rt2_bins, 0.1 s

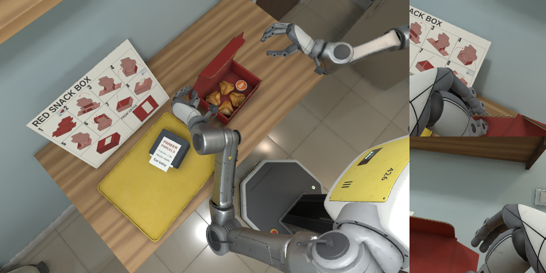R 587 -187 221, 63 48 -61, 73 -12 67, 38, tips 14 24 134, 24 78 136, 6 78 135, -12 78 132. L 664 126 190, 42 -73 -55, -87 -50 0, 0, tips 17 -43 133, 25 -57 135, 6 -60 135, -11 -47 60. Base. Camera 375 346 939, 18 -18 -97, -71 -71 0

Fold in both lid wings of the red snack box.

0 131 122 128 136 140 130 163 128 128 128 128 128 128 128 128 128 128 128 128 128 128 128 128 128 128 255 128 128 128 128 128 128 128 128 128 128 128 128 128 128 128
